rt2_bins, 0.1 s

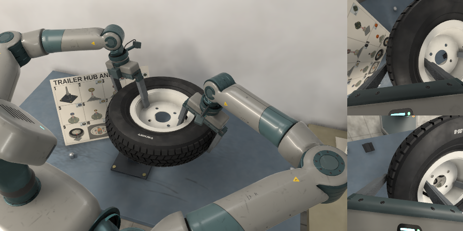R 563 -145 283, 3 24 -97, 17 96 24, 125. L 610 142 283, -3 -24 -97, -14 -96 24, 125. Base. Camera -66 -404 1086, 61 33 -72, 49 -87 1

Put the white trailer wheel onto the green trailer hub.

0 123 140 128 128 128 128 27 123 140 128 128 128 128 27 128 128 128
